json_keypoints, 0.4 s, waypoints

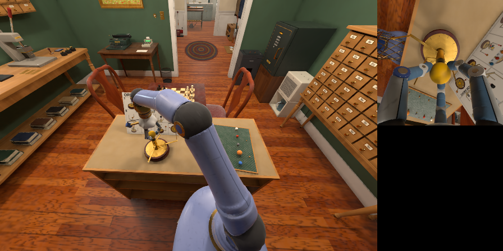R 455 389 179, -1 1 -100, 100 -5 -1, 34, tips 0 -25 146, 23 11 146, -20 14 145. Base. Camera 19 155 741, 68 4 -74, 6 -100 0
{"arm": {"points": [455.3, 388.0, 299.3, 427.6, 390.5, 179.5, 481.5, 388.0, 179.1], "thumb": [0.0, -25.0, 145.8], "index": [23.0, 10.6, 145.9], "middle": [-19.8, 14.5, 145.4]}, "base": [0.0, 0.0, 0.000]}

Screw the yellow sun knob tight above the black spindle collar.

{"arm": {"points": [455.1, 388.7, 298.0, 424.0, 391.4, 178.2, 484.6, 388.5, 177.8], "thumb": [0.0, -28.8, 146.0], "index": [26.7, 12.8, 146.1], "middle": [-22.9, 17.0, 145.8]}, "base": [0.0, -0.1, 0.000]}
